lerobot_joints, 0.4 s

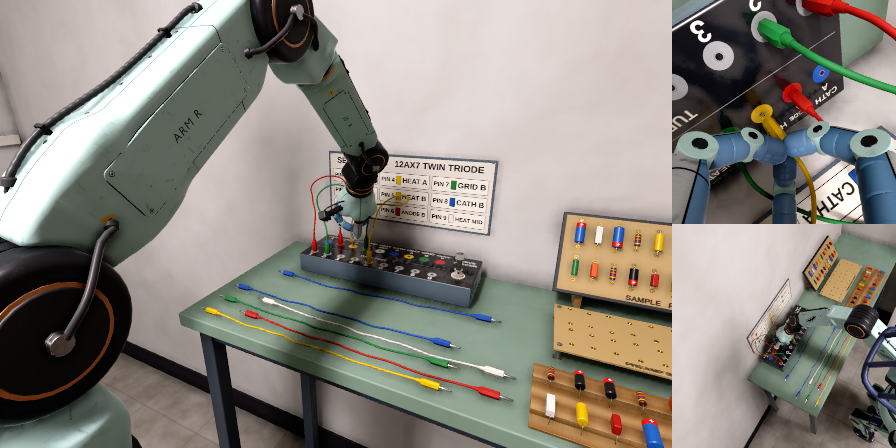R joints -10 37 85 42 28 -70, 628 197 94, 36 41 -84, 59 60 54, 0, tips 0 -6 131, 10 3 133, -6 4 133. Torso joints 231. Base. Camera -66 -344 428, 71 61 -34, 64 -76 -3
{"j1.pos": -9.7, "j2.pos": 36.7, "j3.pos": 85.5, "j4.pos": 41.9, "j5.pos": 28.1, "j6.pos": -70.5, "grip.pos": 0, "thumb_x.pos": 0.0, "thumb_y.pos": -6.1, "thumb_z.pos": 130.7, "index_x.pos": 9.7, "index_y.pos": 2.6, "index_z.pos": 133.3, "middle_x.pos": -5.8, "middle_y.pos": 3.9, "middle_z.pos": 133.3, "t1.pos": 231.3, "forward.pos": 0.0, "left.pos": 0.0, "turn_left.pos": 0.0}

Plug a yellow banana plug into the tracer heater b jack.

{"j1.pos": -12.7, "j2.pos": 40.9, "j3.pos": 73.8, "j4.pos": 14.1, "j5.pos": 40.4, "j6.pos": -43.9, "grip.pos": 8, "thumb_x.pos": 0.0, "thumb_y.pos": 6.3, "thumb_z.pos": 120.4, "index_x.pos": -13.4, "index_y.pos": -7.1, "index_z.pos": 112.2, "middle_x.pos": 17.0, "middle_y.pos": -9.3, "middle_z.pos": 110.3, "t1.pos": 231.2, "forward.pos": 0.0, "left.pos": 0.0, "turn_left.pos": 0.0}
